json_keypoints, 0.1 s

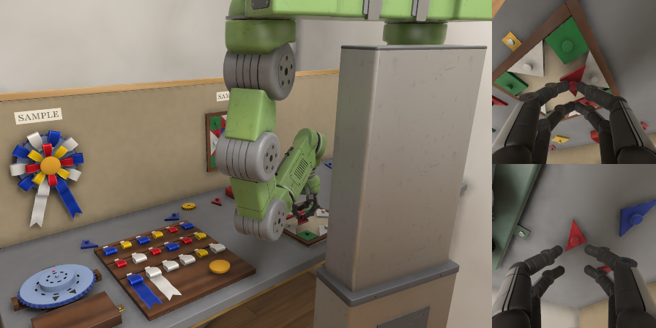R 609 -562 909, 25 -18 -95, 58 81 0, 32, tips 18 -24 146, 18 24 146, -18 24 147, -18 -24 146. L 333 -78 923, 29 -11 -95, 36 93 0, 8, tips 18 10 146, 18 -14 146, -18 -4 146, -18 7 146. Base. Camera -634 553 1452, 86 -40 -31, -41 -91 0
{"right": {"points": [578.8, -541.2, 1023.0, 593.3, -583.7, 908.7, 623.7, -541.2, 908.6], "thumb": [18.4, -24.4, 146.4], "index": [18.4, 23.8, 146.3], "middle": [-18.4, 24.1, 146.6], "ring": [-18.4, -23.6, 146.3]}, "left": {"points": [298.9, -64.8, 1037.3, 338.5, -65.4, 923.2, 328.5, -91.5, 923.3], "thumb": [18.2, 10.0, 145.6], "index": [18.4, -13.9, 145.9], "middle": [-18.4, -3.8, 146.1], "ring": [-18.4, 6.9, 145.9]}, "base": [0.0, 0.0, 0.000]}

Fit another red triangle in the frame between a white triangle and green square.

{"right": {"points": [578.9, -539.6, 1024.1, 593.5, -582.0, 909.9, 623.8, -539.6, 909.8], "thumb": [18.4, -24.5, 146.3], "index": [18.4, 24.1, 146.4], "middle": [-18.4, 23.6, 146.5], "ring": [-18.4, -23.3, 146.4]}, "left": {"points": [298.8, -62.9, 1036.8, 336.9, -67.2, 922.6, 329.7, -85.9, 922.7], "thumb": [18.2, 0.3, 141.1], "index": [18.4, 0.5, 140.1], "middle": [-18.4, 12.8, 137.5], "ring": [-18.4, -8.7, 138.4]}, "base": [-0.1, -0.1, 0.000]}
